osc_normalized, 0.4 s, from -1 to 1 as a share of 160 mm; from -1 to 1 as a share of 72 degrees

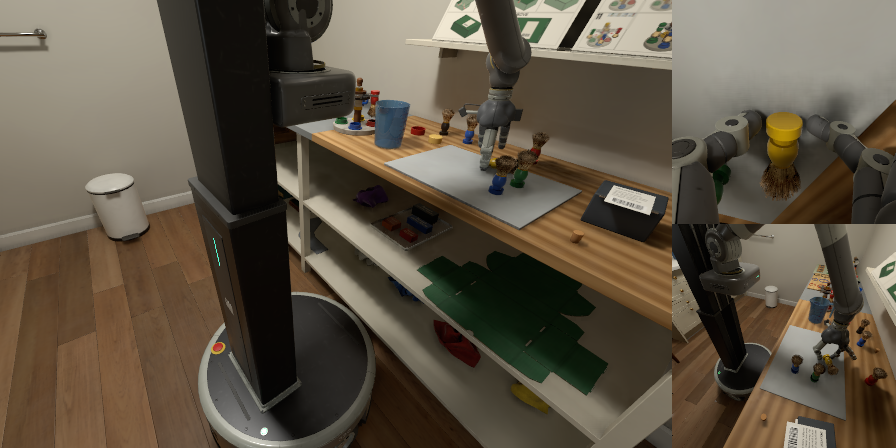R 633 -181 886, 3 -8 -100, 93 36 0, 44, tips 0 -34 176, 30 122 160, 0 33 178, -30 124 158. Base. Camera -310 -583 1226, 54 64 -55, 78 -63 3

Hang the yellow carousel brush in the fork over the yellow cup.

[0.000, 0.000, 0.000, 0.000, 0.000, 0.000, 0.60, 0.000, 0.029, -0.003, 0.000, -0.007, 0.006, 0.000, -0.036, 0.000, 0.000, 0.000, 0.000, 0.000, 0.000, 0.000]
